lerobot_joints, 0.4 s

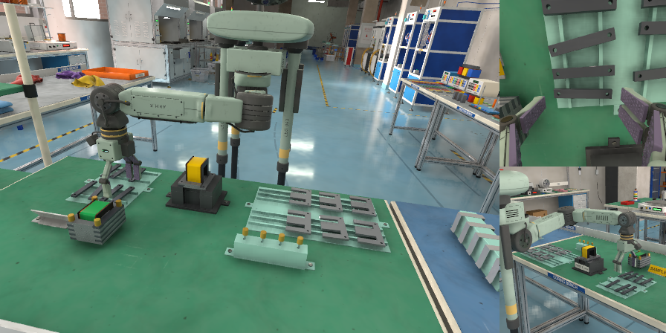R joints -17 98 87 99 82 91 11, 659 -285 45, 0 0 -100, -100 7 0, 104. Torso joints 612. Base. Camera 1325 186 466, -90 -14 -42, -18 98 6
{"j1.pos": -16.5, "j2.pos": 97.6, "j3.pos": 87.3, "j4.pos": 98.8, "j5.pos": 82.0, "j6.pos": 91.4, "j7.pos": 11.3, "grip.pos": 86, "t1.pos": 612.3, "forward.pos": 0.0, "left.pos": 0.0, "turn_left.pos": 0.0}

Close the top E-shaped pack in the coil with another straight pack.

{"j1.pos": -16.8, "j2.pos": 96.7, "j3.pos": 88.4, "j4.pos": 99.5, "j5.pos": 83.1, "j6.pos": 90.3, "j7.pos": 11.0, "grip.pos": 86, "t1.pos": 612.3, "forward.pos": 0.0, "left.pos": 0.0, "turn_left.pos": 0.0}
